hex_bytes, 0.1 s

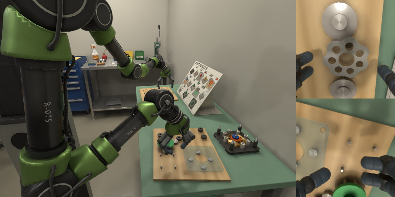R 95 434 473, 0 100 0, -95 0 -30, 38, tips 0 -28 129, 12 27 131, -12 26 130. L 133 449 1243, 1 100 0, 100 -1 2, 93, tips 0 56 145, 12 -55 147, -12 -55 147. Base. Camera 515, -1 41 91, 100 3 0

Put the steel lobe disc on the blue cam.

800800800800800800B45800800800800800800800800800800800800800800800418800800800800800800800800800800800800
